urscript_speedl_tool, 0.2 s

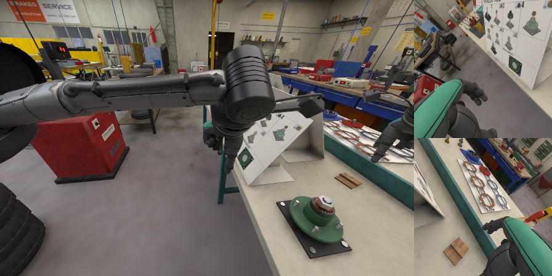R 546 259 345, -1 100 0, 80 0 61, 96, tips 15 -12 123, 24 105 124, 6 106 125, -10 40 66, -21 39 60. L 50 227 264, -1 100 0, 6 0 -100, 52, tips 15 -13 125, 24 -80 125, 7 -80 125, -10 -40 66, -22 -39 59. Base. Camera 430, 1 53 84, 100 -2 0

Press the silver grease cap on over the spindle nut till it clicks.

speedl(in_tool([-0.125, 0.045, 0.021, 0.00, 0.00, 0.28]), a=5) # right
rq_move(44) # right
set_thumb([0.000, 0.038, 0.005]) # right
set_index([0.000, -0.047, 0.003]) # right
set_middle([0.000, -0.045, 0.000]) # right
set_ring([0.000, 0.000, 0.000]) # right
set_little([0.000, 0.000, 0.000]) # right
speedl(in_tool([0.000, 0.000, 0.000, 0.00, 0.00, 0.00]), a=5) # left
rq_move(117) # left
set_thumb([0.000, 0.000, 0.000]) # left
set_index([0.000, 0.000, 0.000]) # left
set_middle([0.000, 0.000, 0.000]) # left
set_ring([0.000, 0.000, 0.000]) # left
set_little([0.000, 0.000, 0.000]) # left
set_base([0.000, 0.000, 0.00])
